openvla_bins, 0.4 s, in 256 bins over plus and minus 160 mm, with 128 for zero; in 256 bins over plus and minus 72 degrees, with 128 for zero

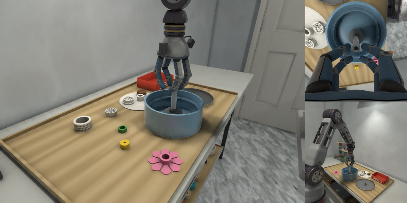R 59 -51 578, -1 90 44, 68 33 -66, 23, tips 19 -19 147, 18 20 147, -18 16 146, -18 -16 146. Base. Camera 362, 1 -90 -44

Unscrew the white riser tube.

125 124 138 127 199 163 46 128 128 128 128 128 128 128 128 128 128 127 128 128 128 128
